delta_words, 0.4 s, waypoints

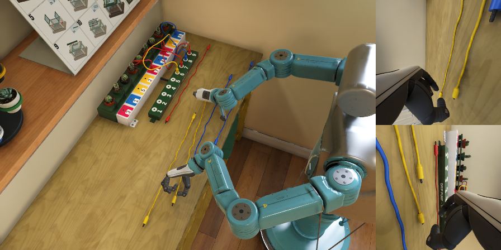R 89 1188 1022, 19 71 68, -96 0 27, 15, tips 17 25 106, 17 67 107, 6 44 73. L -51 1187 527, -19 71 -68, 96 0 -27, 11, tips 17 -29 106, 17 -65 108, 6 -43 74. Base. Camera 2035, 0 81 58, 100 0 0

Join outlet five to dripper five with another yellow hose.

R right 1 down 12 tipaway 0 close 5t501505499i501493499m500500500 L down 12 tipaway 0 open 1t500500500i500500500m500500500 B500500500
